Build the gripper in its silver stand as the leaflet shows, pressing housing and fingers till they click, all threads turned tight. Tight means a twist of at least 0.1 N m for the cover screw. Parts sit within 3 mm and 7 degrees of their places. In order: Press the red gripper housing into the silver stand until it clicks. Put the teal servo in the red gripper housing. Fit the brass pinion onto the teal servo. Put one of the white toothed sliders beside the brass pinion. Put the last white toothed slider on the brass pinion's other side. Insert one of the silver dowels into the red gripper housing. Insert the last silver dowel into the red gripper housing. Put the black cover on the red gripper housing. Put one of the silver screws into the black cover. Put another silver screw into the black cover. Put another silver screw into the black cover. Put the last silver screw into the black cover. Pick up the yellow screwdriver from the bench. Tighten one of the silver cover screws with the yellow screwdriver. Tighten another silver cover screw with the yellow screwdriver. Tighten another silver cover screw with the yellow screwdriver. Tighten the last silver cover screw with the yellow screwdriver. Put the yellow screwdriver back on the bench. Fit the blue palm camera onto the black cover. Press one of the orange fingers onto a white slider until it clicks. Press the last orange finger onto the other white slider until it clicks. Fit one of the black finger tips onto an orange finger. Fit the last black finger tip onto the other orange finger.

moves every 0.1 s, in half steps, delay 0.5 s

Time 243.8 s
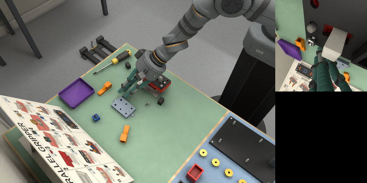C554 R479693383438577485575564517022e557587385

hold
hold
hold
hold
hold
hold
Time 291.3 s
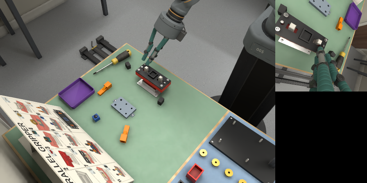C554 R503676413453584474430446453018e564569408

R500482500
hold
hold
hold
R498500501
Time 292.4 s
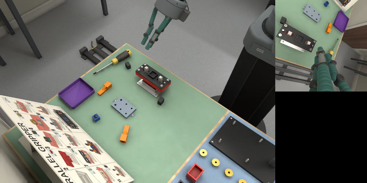C554 R503655413453584474430446453018e569554402

R443472591508540518500e495504504
R447470605509546520500e491506508
R459470618506552519500e491508510
R474470628505558517500e494508507
R492474636504564516500e492510508
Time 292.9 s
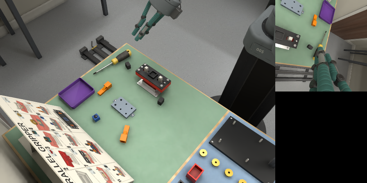C554 R492652424441579486428440464018e568555403

R513484633501568513500e492514508
R534496627495570509500e491516510
R553510610488572503500e489516509
R565526587480572500500e488518507
R573540560474570500500e488520512
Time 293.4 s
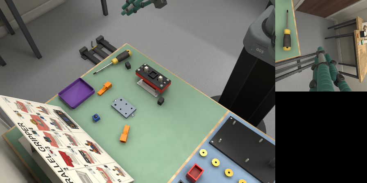C554 R481644454430569520429430494018e565557406

R574554525465566500500e489520511
R568562495456562499500e490520513
R552564463448556500500e487520516
R537560439442548501500e489516520
R518548419435540506500e493514525
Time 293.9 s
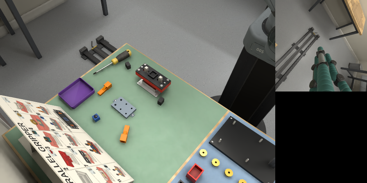C554 R492647483452571552444430544018e561560410

R494530405429532513500e499514529
R473514396428528520500e499516533
R457504394426526525500e497522540
R447500396422530527500e495532545
R446496403417534524500e495544550
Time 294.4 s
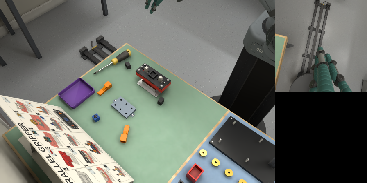C554 R507663476476591533480462590018e559565414

R446490414416538523500e497552549
R447484431419540519500e495558550
R453476450424536515500e495556545
R456472469430534514500e497554540
R461470486439530515500e503552532
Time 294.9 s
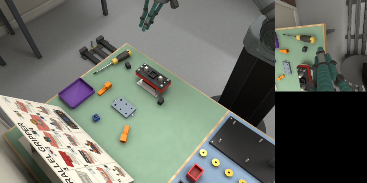C554 R498665448461589478508527596018e558570422

R470468495449524513500
R477472503461520510500
R482478508471516508500
R490486507481510506500
R495492504488504503500
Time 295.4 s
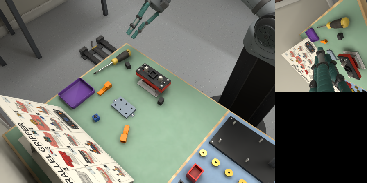C554 R484660434436553445526583550018e556584434

hold
hold
hold
R499508498500500500503
R500522500500500500515
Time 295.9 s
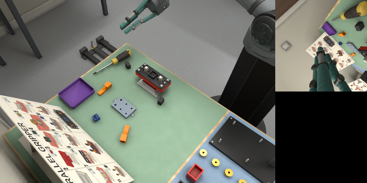C554 R479653435425532442525595520018e556591438

R500554500
R500586500503500501521
R500602500
R500600500500502500512
R500578500
R502552499
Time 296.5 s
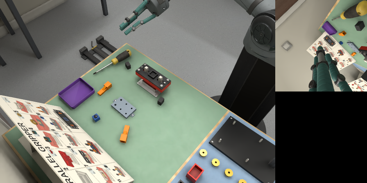C554 R479655434425531442525595518025e556593439

R502524499
R500508500
hold
hold
R486510502
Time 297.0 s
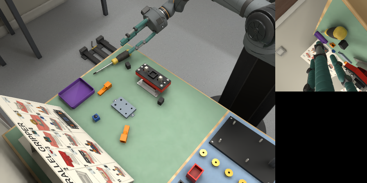C554 R479679434425530442524595518051e553612444

R470524502
R472538501
R483544501
R492534501
R497522499502500499492
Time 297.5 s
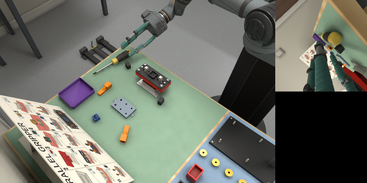C554 R479682434424531442524595519051e553614444

R500514500
R500508500500500500483
R500504500
R500504500
hold
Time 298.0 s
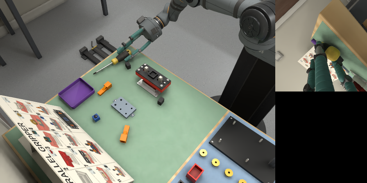C554 R474691434425530442524595519051e548623445

hold
R507504506501500497504
R513504516502496499500
R529502531502492499500
R538502545499490498500
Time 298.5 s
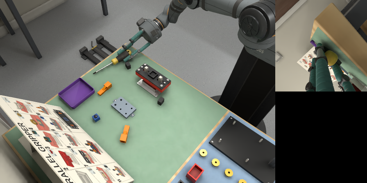C554 R474693435425531442524595519039e548625446

R547502554499488498500
R549502555502486499500
R549500553502486499500
R544500548500488500500
R531500537500490500500e511514537
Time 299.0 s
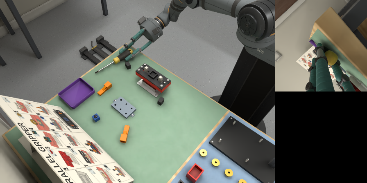C554 R476693437426531440523595520039e549625449

R518500523500494500510e508510518
R508500508
hold
R500496500
R501496502
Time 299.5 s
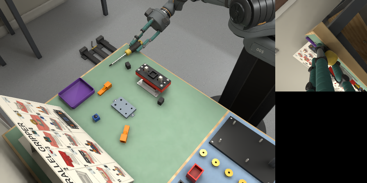C554 R488693451434531432521595522039e553628463

R507498506492500508500
R511502511485500515500
R509508511482500519500
R504510505481500517496
R500512500484500513500
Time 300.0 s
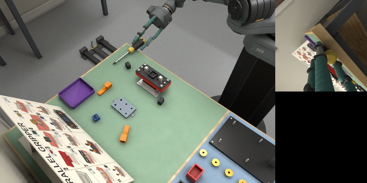C554 R491692454436531430521595523049e554630466

R500510500489502511473
R500506500494502507500
R500504500497500503500
R500502500498500501500
hold
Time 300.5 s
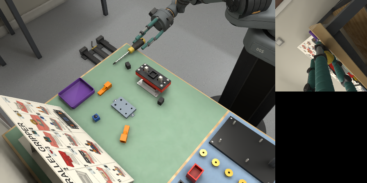C554 R492693456433514427510599511049e556640472

hold
hold
hold
hold
hold
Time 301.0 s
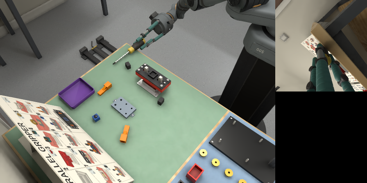C554 R492695456433506426504600504035e558647474

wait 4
R500500500
R500490500
R499474498502500499500
R507450491507500497500e489420500
R516432480515498494500e492380491
R520420474528496488500
R518416471540492481500
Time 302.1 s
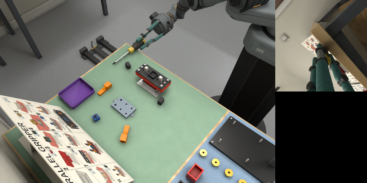C554 R492695456433506426504600504034e558647474

R514418466547490478500
R509424464549488477500
R506428463548488475500
R505430461547486473500
R504432457547486473500
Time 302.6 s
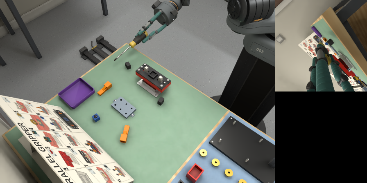C554 R496679452433523430512597521034e557623469

R500436454545486472500
R497440451545484472500
R493444449544482470500
R493448447543482469500
R493452447543482469500
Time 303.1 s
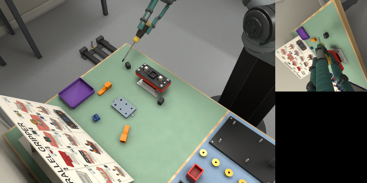C554 R499660442449566445527573563034e557581443

R494456444541482469500
R497456441539482468500
R502460449530486474500
R511468459519492483500
R513486475508496492500
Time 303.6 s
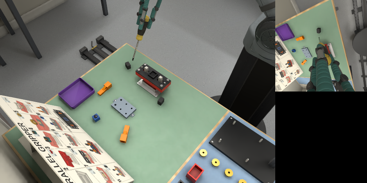C554 R498645429477594474530532590034e556558413

R509500490
R502506499
R498504501
hold
hold
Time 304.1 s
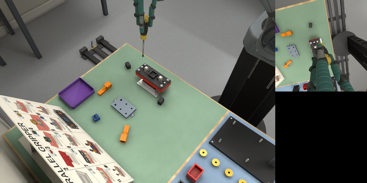C554 R500635417499600500522500597034e552552393

hold
hold
hold
hold
hold
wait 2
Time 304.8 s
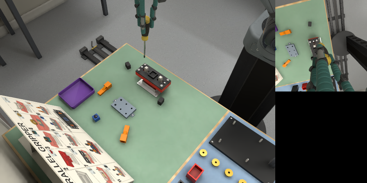C554 R500636416500600500522500598034e553552392

R500500500
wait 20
R501502487500498500500
R504506474500494500500
R504508468502492499500
R504508468500492500500
R500508480500494500500
R502510495500494500500
R501514502
R500514500500506500500
R497512499500548500500
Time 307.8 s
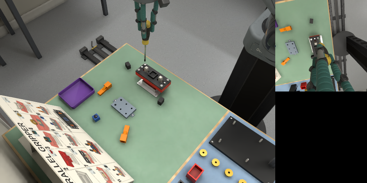C554 R501637411500600500518500598034e554551390

R495512498499592498500
R494512501499614498500e494518501
R496512500499618498500e496518500
R496512502500620500500e497520499
R496512502499620498500
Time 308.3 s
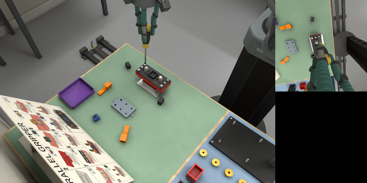C554 R501639409500600500520500598034e554552388

R497512503499618498500
R499512503499618498500
R502512504499618498500
R502512504499620498500
R502512504497620497500
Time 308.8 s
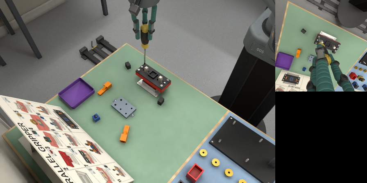C554 R499639410500600501595500532034e553555388

R503512501497612497500
R502512499498570496500
R501512497499526498500
hold
hold
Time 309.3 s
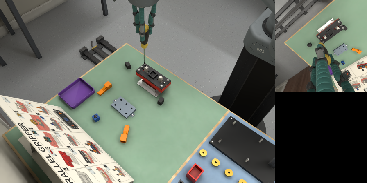C554 R499639411499600501572501431034e553557389

hold
hold
hold
R500498500499494498500
R499488503499480498500
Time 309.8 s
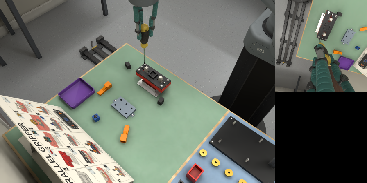C554 R499639412500600501537501407034e553558389

R496486502499442498500e494500502
R498492501500404500500
R497496497498388501500
R496496500498384501500
R494498502500384500500
R495498504501384502500
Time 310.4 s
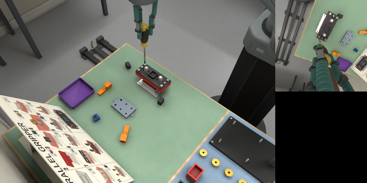C554 R499637412501600501548500412034e553557389

R497498503500382500500
R500496504500384500500
R498496505500384500500
R500498504498384501500
R502498504498384501500e501494506
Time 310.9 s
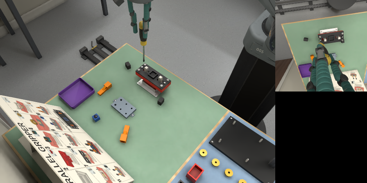C554 R498637412501600501600499498034e551555390

R504498505500390500500
R503498503500430500500
R501500502500474500500
hold
hold
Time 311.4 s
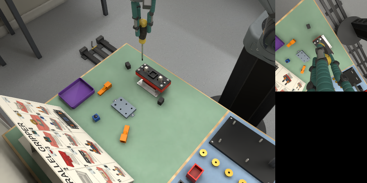C554 R498636413500600500549500587034e551552391

hold
hold
hold
hold
hold
hold
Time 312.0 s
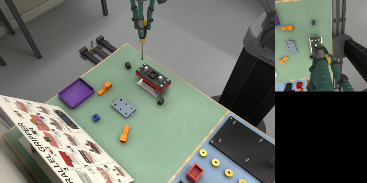C554 R498636414500600500509500600034e551551392

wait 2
R502500499
R506502493500502500500
R512504486500504500500
R514506481500504500500
R513506484500504500500
R507508491502504499500
R503508497502504499500
R502512499
R500514500498510501500
R498512501500550500500
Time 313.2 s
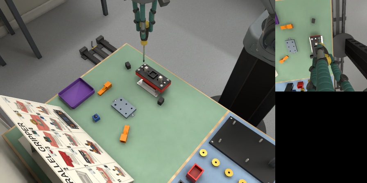C554 R500637411500600500511500599034e553551390

R496512500500592500500
R494512501499612498500
R494512501499618498500e496518500
R496512502499620498500e497520499
R498512501500618500500e499518498
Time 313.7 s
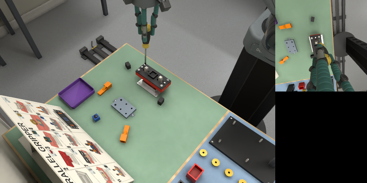C554 R501639410500600500516500599034e554551389

R499512503501618497500
R499512503499618498500
R500512504498620496500
R502512504498620496500
R501512502498618496500
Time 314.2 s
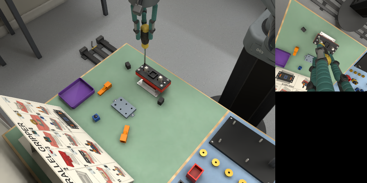C554 R500639410500600500591500542034e553554389

R503512501498610496500
R502512499499570498500
R503512497499528498500
R501512497
hold
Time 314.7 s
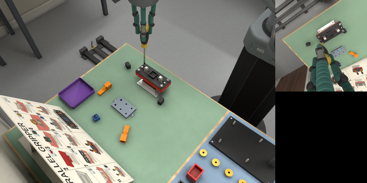C554 R499639411499600500579501439034e553556389

hold
hold
hold
R501504497498494496500
R501496497498480496500
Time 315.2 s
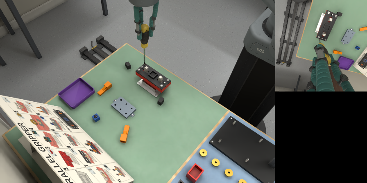C554 R499639411499600501537501407034e553557389

R499496498499442498500
R500496496500404500500e499494498
R500498496501386502500
R500498496499382503500
R500498496498380501500
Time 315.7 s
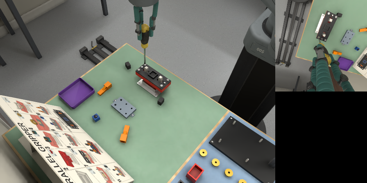C554 R500639411501600500540500408034e553557389

R503500497500380500500
R503500497500382500500
R504500498500382500500e502496499
R504500498500380500500
R504500500500380500500
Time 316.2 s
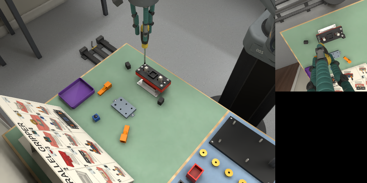C554 R499638410500600500597500477034e553555389

R504500500500380500500
R505500502500382500500
R505498502500382500500
R503498503500380500500
R502500504500380500500
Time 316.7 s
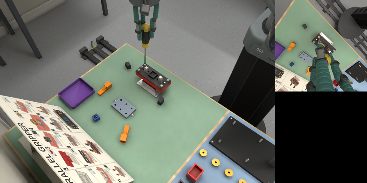C554 R500638410500600500564500577034e553553388

R502500504500380500500e499502503
R500500504500380500500
R500500504500382500500
R498500505500382500500
R498500505500380500500
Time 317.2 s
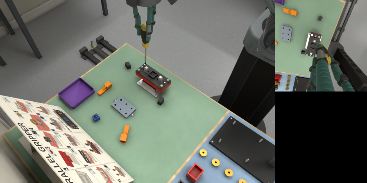C554 R501638410500600500460500592034e554549389

R497502503501380502500
R498504501501398502500
R500506500500480500500
R502504499500568500500
R504504498500612500500
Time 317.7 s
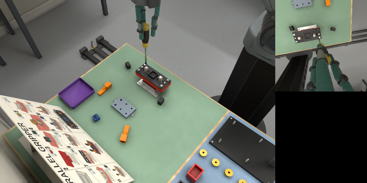C554 R501638411501600500400501505034e553549390

R503506497499622498500
R503506497499624498500
R502506495499624498500
R502506495499622498500e499516494
R500506496498622496500
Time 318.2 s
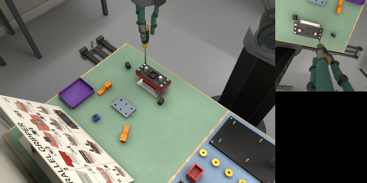C554 R501639411500600500401500486034e553548391

R500506496498624496500
R500506496499624498500
R498504496497622499500
R497504497497622499500
R497504497497622499500
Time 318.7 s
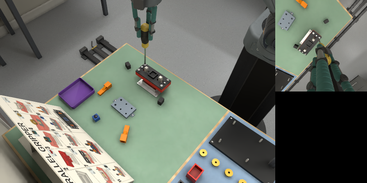C554 R501639410499600500444499583034e554549389

R497504497497622499500
R497502497498622501500e496514502
R497502499498622501500
R496502500498620501500
R496502502498620501500
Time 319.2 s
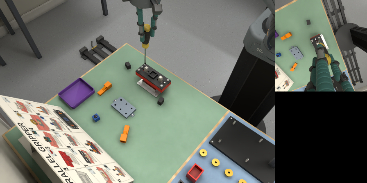C554 R500639410500600501551499586034e553552389

R499502503498620501500
R500500504498622501500e501516502
R499500503498620501500
R501500502500612500500
R501500502500570500500
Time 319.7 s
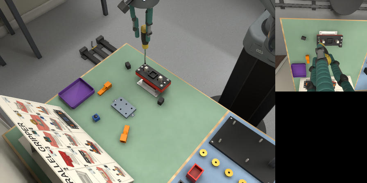C554 R499640410501600501600499491034e553554388

R500500500500526500500
hold
hold
hold
hold
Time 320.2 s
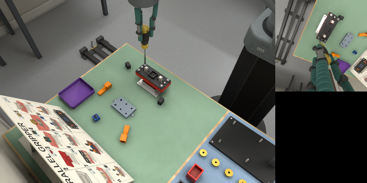C554 R499640411500600501541500409034e553558389

hold
R500498500498494501500
R500496500498480501500
R499496498500442500500
R498498496500404500500
R500498496500386500500
R500500496500382500500
